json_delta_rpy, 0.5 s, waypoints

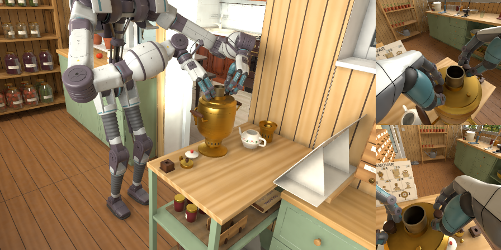R 663 -17 308, 30 39 -87, 79 -62 0, 24, tips 22 35 153, 33 80 154, 9 80 155. L 681 107 310, -23 -37 -90, -86 51 1, 23, tips 22 -35 153, 34 -78 155, 9 -80 154. Base. Camera 1365 -956 708, -59 68 -43, 74 67 5

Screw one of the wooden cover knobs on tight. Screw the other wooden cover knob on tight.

{"right": {"position": {"x": 2.0, "y": -2.2, "z": 0.7}, "rotation": {"roll": 0.4, "pitch": -0.2, "yaw": 41.7}, "grip": 0.24, "thumb": {"thumb_x": -1.1, "thumb_y": -1.6, "thumb_z": -0.2}, "index": {"index_x": 0.0, "index_y": 1.5, "index_z": 0.0}, "middle": {"middle_x": -0.1, "middle_y": 1.7, "middle_z": 0.0}}, "left": {"position": {"x": -3.4, "y": -2.0, "z": -0.5}, "rotation": {"roll": 0.1, "pitch": -0.2, "yaw": 44.8}, "grip": 0.22, "thumb": {"thumb_x": 0.0, "thumb_y": 0.2, "thumb_z": 0.0}, "index": {"index_x": -0.1, "index_y": -3.2, "index_z": -0.1}, "middle": {"middle_x": 0.1, "middle_y": -1.3, "middle_z": 0.0}}, "base": {"forward": 0.0, "left": -0.1, "turn_left": 0.0}}
